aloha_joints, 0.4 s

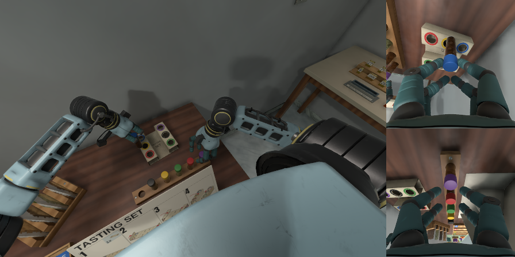R joints -14 49 -12 133 58 -86 -139, 308 -191 909, 2 34 -94, -100 4 0, 32, tips 19 -24 131, 19 24 131, -19 24 131, -19 -25 131. L joints 56 18 -68 82 -118 76 76, 507 -22 935, 10 -32 -94, 95 32 -1, 21, tips 19 18 131, 19 -19 131, -19 -9 128, -19 8 128. Torso joints 786. Base. Camera 112 -38 1473, 45 -29 -84, -54 -84 0
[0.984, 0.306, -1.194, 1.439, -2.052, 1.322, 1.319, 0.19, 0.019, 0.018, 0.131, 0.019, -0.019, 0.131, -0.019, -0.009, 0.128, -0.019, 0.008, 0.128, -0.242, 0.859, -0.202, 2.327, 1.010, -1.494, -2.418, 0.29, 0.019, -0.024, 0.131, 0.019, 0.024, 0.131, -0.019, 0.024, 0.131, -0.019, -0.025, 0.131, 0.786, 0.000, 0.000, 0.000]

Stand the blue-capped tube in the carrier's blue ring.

[1.042, 0.166, -1.186, 1.186, -2.073, 1.272, 1.303, 0.05, 0.019, 0.010, 0.129, 0.019, -0.006, 0.127, -0.019, -0.008, 0.128, -0.019, 0.007, 0.128, -0.244, 0.859, -0.201, 2.329, 1.010, -1.494, -2.418, 0.29, 0.019, -0.024, 0.131, 0.019, 0.024, 0.131, -0.019, 0.024, 0.131, -0.019, -0.025, 0.131, 0.786, 0.000, 0.000, 0.000]
